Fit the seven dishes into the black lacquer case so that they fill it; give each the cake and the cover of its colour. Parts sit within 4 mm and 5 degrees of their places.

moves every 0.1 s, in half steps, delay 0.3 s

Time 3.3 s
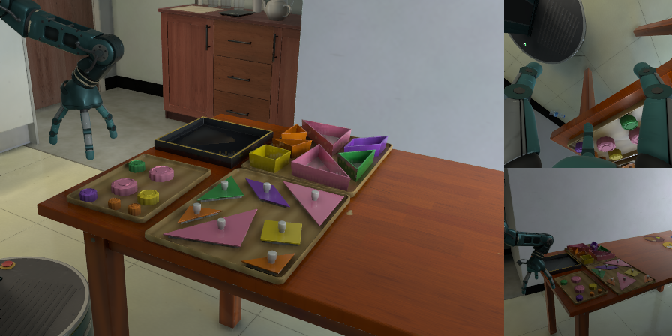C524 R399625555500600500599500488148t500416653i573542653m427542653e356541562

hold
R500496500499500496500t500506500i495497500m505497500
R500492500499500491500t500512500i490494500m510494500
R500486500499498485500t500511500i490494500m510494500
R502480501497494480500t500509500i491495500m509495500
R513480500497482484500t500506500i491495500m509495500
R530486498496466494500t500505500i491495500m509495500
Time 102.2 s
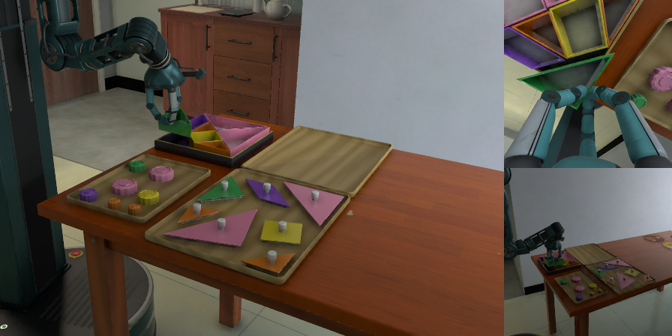C524 R447614572504600508454509411000t500490652i506503651m494503651e381575583

R499510502503500499500
R497510501
R500510500501500498500
R502510501
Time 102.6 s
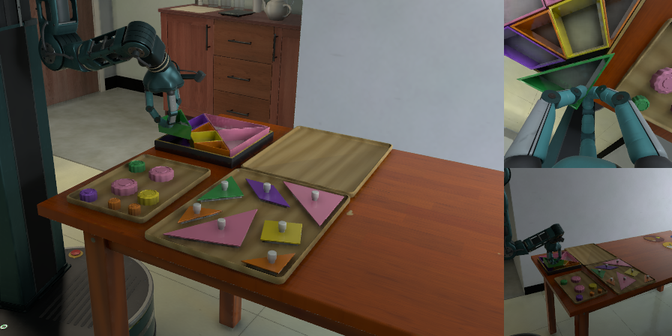C524 R447616572505599509454510412000t500490652i506503651m494503651e380575583

R502510501
R502512501
R502510501
R502510501
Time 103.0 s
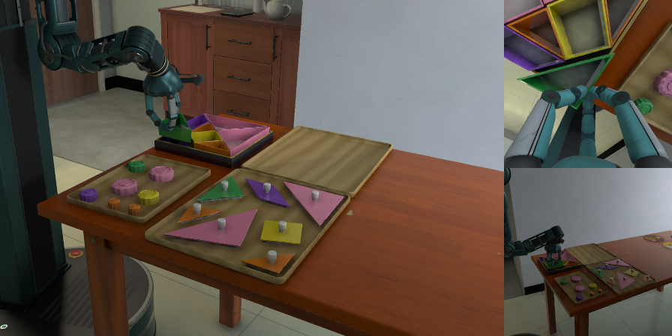C524 R447619573506599510454511412000t500490652i506503651m494503651e379575584

R500510500
R500510500
R500510500
R500512500
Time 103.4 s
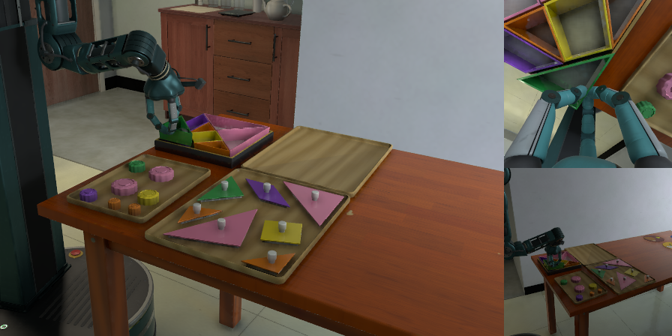C524 R447621573506599510455511412000t500490652i506503651m494503651e379575584

R500512500
R500510500
R500510500
R500508500
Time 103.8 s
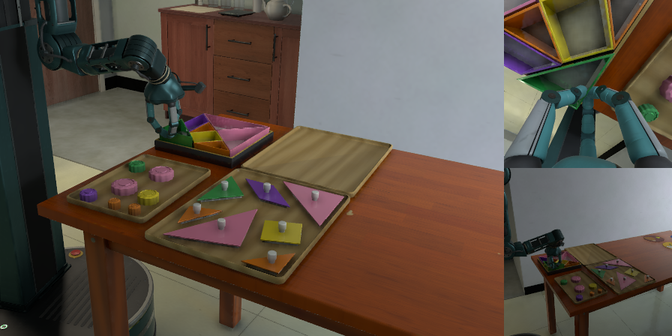C524 R447623573506599510455511412000t500490652i506503651m494503651e379575584

R500506500
hold
hold
Rt500520488i477487482m523487482
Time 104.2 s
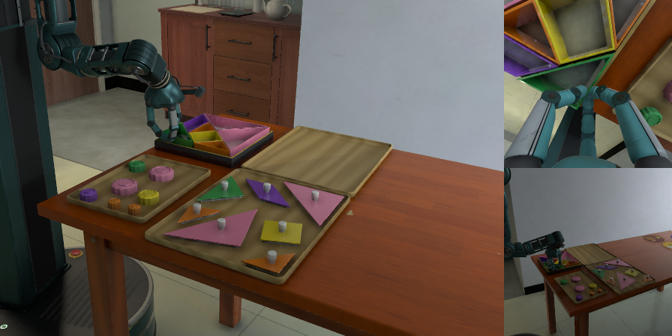C524 R447626573506599510455511412000t500490652i506503651m494503651e378575584

R500498500t500509495i489494493m511494493
Rt500499500i500500501m500500501
R500496500t500499500i501501500m499500500
R500488500t500499500i501501500m499501500
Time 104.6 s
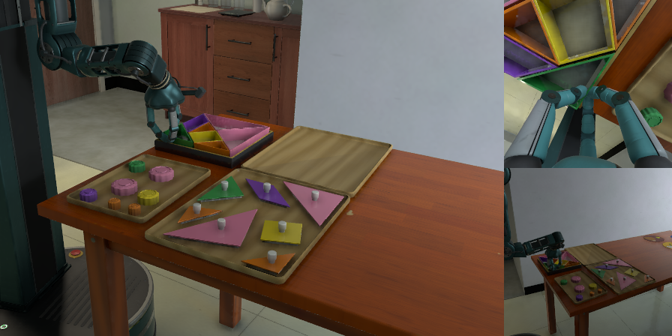C524 R447626573506599510455511412000t500489652i506503651m494503651e378575584

R500482500t500499499i502501499m498501499
R501484498t500497499i503502499m497502499
R500488494t500491499i509505500m490506500
R500490477499504502500t500486500i514508501m485508501
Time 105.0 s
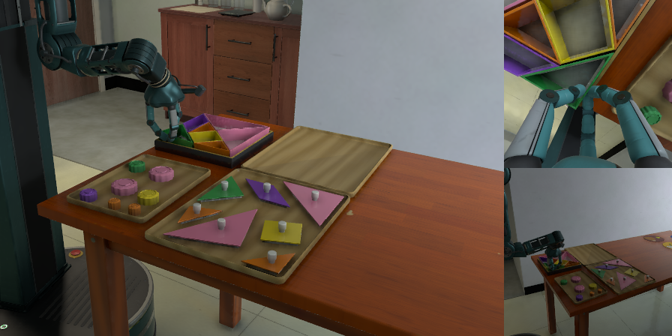C524 R447625573506599510455511412004t500486653i508504652m492504652e378575584

R499490455499506502500i514508501m486508501
R498494427497510503500i510506501
R501500403494512504500
R501502390494514504500
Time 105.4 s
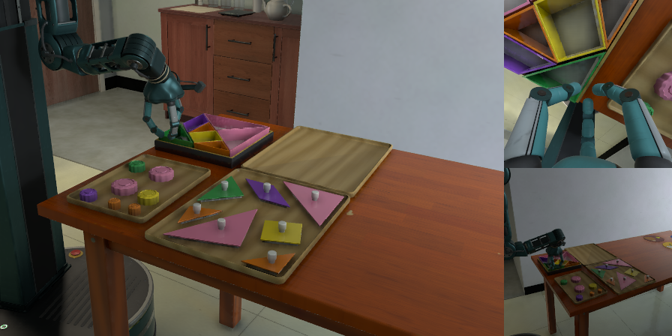C524 R447622571506599510454511412021t500478652i515509651m485509652e380575583

R499500383496516505500
R499500383496516505500
R499500385494514504500
R499500385495514502500
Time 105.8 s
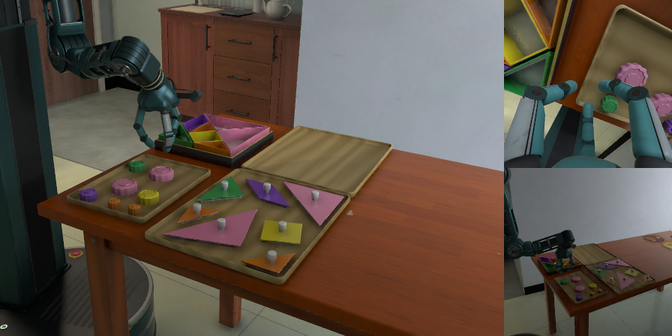C524 R447622548504600507445508417040t500472652i524514652m476514652e387575577

R499500383495516502500
R499500383495516502500
R501500386497516503500
R499502389497514503500
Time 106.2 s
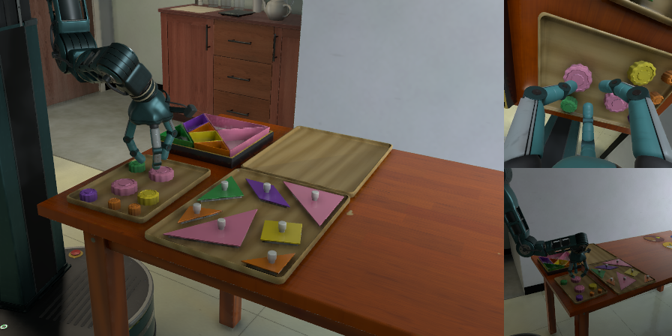C524 R446622523502600504435504424040t500472652i525514652m476514652e395572563

R500502398496512501500
R500506423496510501500
R499510451497508501500
R500510477
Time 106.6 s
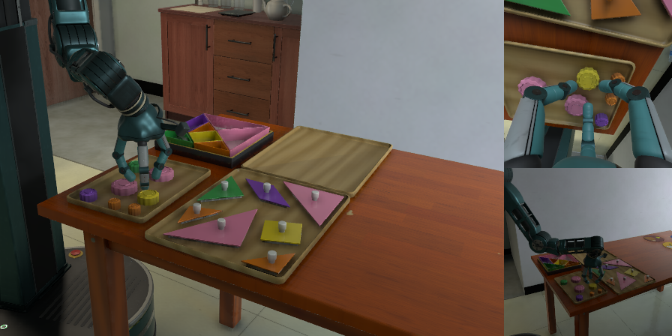C524 R446622501500600502428502431040t500472652i525514652m476514652e401564546

R500506494
hold
hold
hold
